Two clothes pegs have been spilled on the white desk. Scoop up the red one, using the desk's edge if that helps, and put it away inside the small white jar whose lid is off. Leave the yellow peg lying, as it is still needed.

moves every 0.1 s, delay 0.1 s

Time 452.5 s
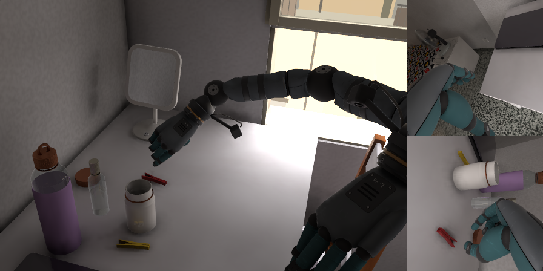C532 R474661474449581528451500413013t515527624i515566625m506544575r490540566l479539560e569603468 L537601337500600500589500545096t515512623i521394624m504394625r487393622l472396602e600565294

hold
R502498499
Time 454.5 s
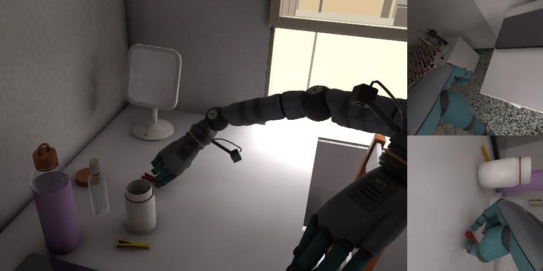C532 R474677474447580528452500412010t514529624i515565625m506544574r490540567l478539560e566613464 L538601337500600500589500545096t515512623i521394624m504394625r487393622l472396602e600565294

Rt501502500i500498500
Rt501504500i501496500
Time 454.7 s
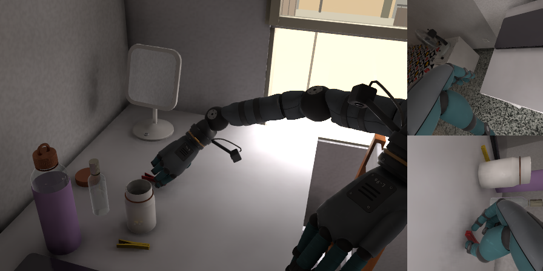C532 R474677474448580528452500412010t514529624i515565625m506544574r490540567l478539560e566614464 L537601337500600500589500545096t515512623i521394624m504394625r487393622l472396602e600565295

Re500506498
R503503500t501504500i501495500
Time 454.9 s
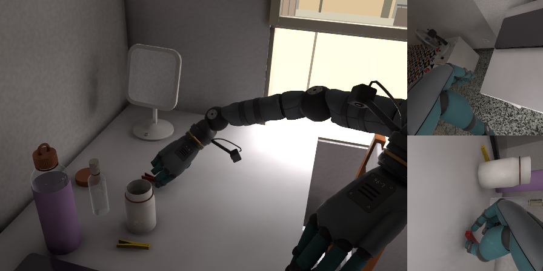C532 R474677474448580528452499412008t514531624i515564625m506544574r490540567l478539560e566614464 L537601337500600500589500545096t515512623i521394624m504394625r487393622l472396602e600565295

Rt501504500
Ri501494500
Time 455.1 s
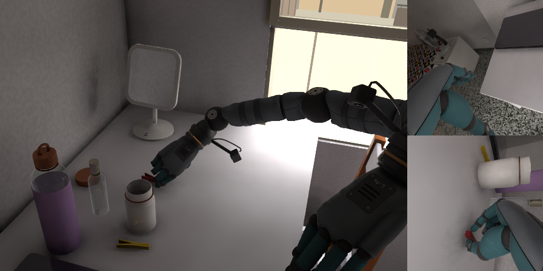C532 R474677474447580528452499412006t514533624i515563626m506544574r490540567l478539560e566614464 L537601337500600500589500545096t515512623i521394624m504394625r487393622l472396602e600565295

Rt501504500i501493499
Rt500504500i501492499
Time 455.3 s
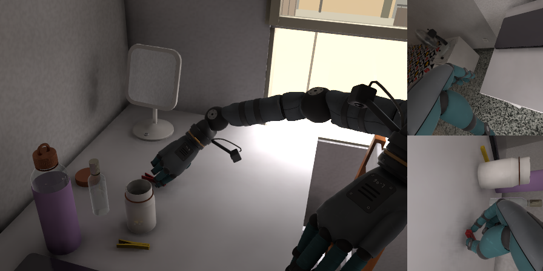C532 R474677474447580528452499412003t515535624i515562626m506544574r490540567l478539560e566614464 L537601337500600500589500545096t515512623i521394624m504394625r487393622l472396602e600565295

Ri501492499
Rt500504500i501492499
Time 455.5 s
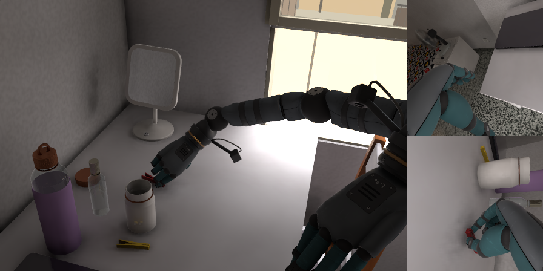C532 R474677474447580528452499412000t515537624i515561626m506544574r490540567l478539560e566614464 L537601337500600500589500545096t515512623i521394624m504394625r487393622l472396602e600565295

R503504501t500501500
Rt501504498i502491497m500500499r500500499l500500499
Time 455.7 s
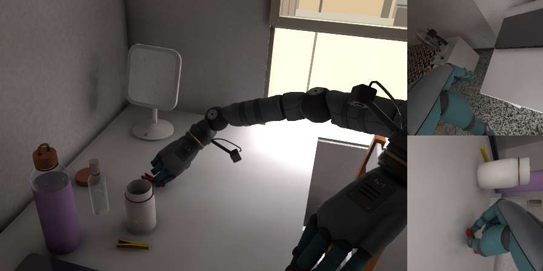C532 R474677474447580528452499412000t515537624i515560627m506544574r490540567l478539560e566614464 L537601337500600500589500545096t515512623i521394624m504394625r487393622l472396602e600565295

Rt501509497i502486495m500500497r500500497l501500497
Rt501512496i503483494
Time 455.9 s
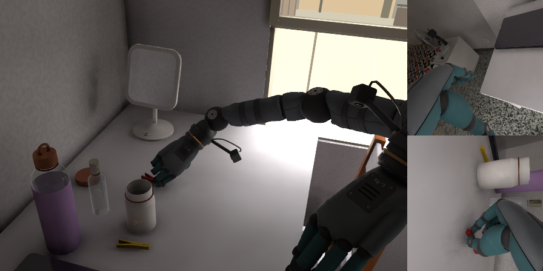C532 R474677474447580528452499412000t515538624i515560627m506544574r490540566l478539559e566614464 L537601337500600500589500545096t515512623i521394624m504394625r487393622l472396602e600565295

Rm500500497r500500497l501501497
Rm500500497r500500497l501500497
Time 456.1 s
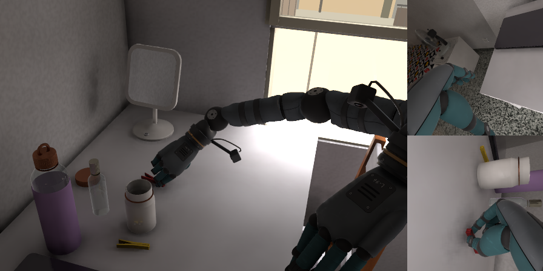C532 R474677474447580528452499412000t515539624i515559626m506544572r490540564l479539557e566615464 L537601337500600500589500545096t515512623i521394624m504394625r487393622l472396602e600565295

Rm500500497r500500497l501500498
Rm500500497r500500497l500500498
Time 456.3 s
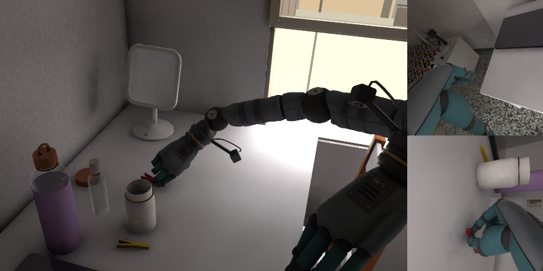C532 R474677474447580528452499412000t515539624i515559626m506544570r490540562l479539555e566615464 L537601337500600500589500545096t515512623i521394624m504394625r487393622l472396602e600565295

Rm500500497r500500497l500500498
R504502501
R504495501m500500497r500501497l500501498
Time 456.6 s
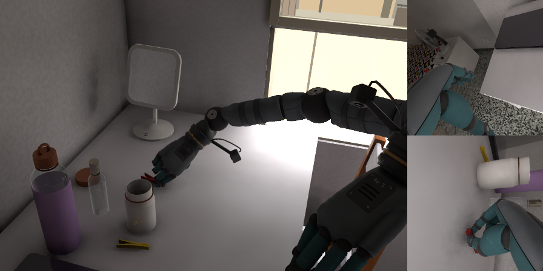C532 R474677474447580528452499412000t515539624i515559626m506544568r490540560l479540554e566615464 L537601337500600500589500545096t515512623i521394624m504394625r487393622l472396602e600565295

R503485500500501498500
R501470498496504497500t502510497i502487496m500500497
